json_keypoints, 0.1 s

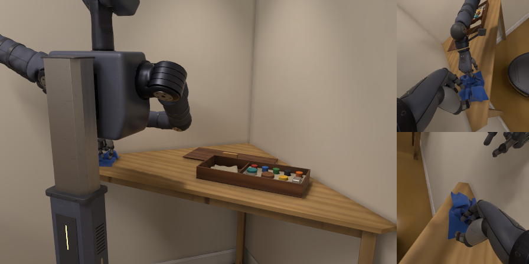R 376 273 48, 0 0 -100, 4 100 0, 16, tips 15 25 124, 15 69 126, 6 43 74, -10 40 66, -22 39 60. L 316 406 202, 0 0 -100, -61 79 1, 17, tips 15 -25 125, 15 -69 125, 6 -43 75, -10 -40 66, -21 -39 60. Base. Camera -895 -743 550, 89 38 -24, 40 -92 1
{"right": {"points": [376.0, 272.5, 168.5, 375.0, 254.3, 48.5, 376.5, 290.7, 48.5], "thumb": [14.7, 24.6, 124.2], "index": [15.4, 68.7, 125.6], "middle": [6.3, 43.5, 74.1], "ring": [-9.6, 40.2, 66.3], "little": [-21.7, 38.6, 59.9]}, "left": {"points": [316.6, 405.4, 322.2, 304.8, 420.5, 202.3, 327.5, 391.4, 202.1], "thumb": [14.8, -24.6, 124.5], "index": [14.7, -69.5, 125.4], "middle": [6.3, -43.3, 74.6], "ring": [-10.0, -40.5, 66.3], "little": [-21.4, -39.1, 59.8]}, "base": [0.0, 0.0, 0.000]}

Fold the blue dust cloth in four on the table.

{"right": {"points": [375.9, 272.3, 166.8, 374.8, 253.9, 46.8, 376.4, 290.7, 46.8], "thumb": [14.9, 23.8, 124.3], "index": [15.3, 68.9, 125.6], "middle": [6.3, 43.0, 73.7], "ring": [-9.7, 40.3, 65.5], "little": [-21.5, 38.6, 60.0]}, "left": {"points": [316.7, 405.3, 322.3, 304.8, 420.4, 202.4, 327.6, 391.2, 202.1], "thumb": [14.9, -24.3, 124.6], "index": [14.9, -69.1, 125.3], "middle": [6.3, -43.2, 74.6], "ring": [-10.1, -40.2, 67.0], "little": [-21.2, -39.8, 59.6]}}
